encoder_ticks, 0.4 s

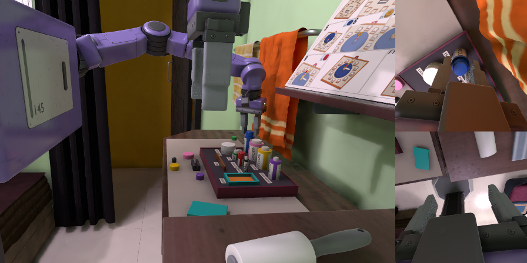R joints 151 46 54 119 -19 -101 89, 390 -167 297, 0 0 -100, 0 -100 0, 94. L joints 114 34 44 66 90 79 -132, 647 339 120, 12 13 -98, 74 -67 0, 35. Torso joints 683. Base. Camera 331 -499 333, 14 96 -25, 99 -14 4
3767,2571,2660,3403,1836,895,3059,94,3341,2431,2545,2799,3073,2951,542,35,683,0,0,2048

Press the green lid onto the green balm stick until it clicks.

3767,2571,2660,3404,1836,896,3059,94,3349,2431,2545,2798,3074,2960,536,40,683,0,0,2048
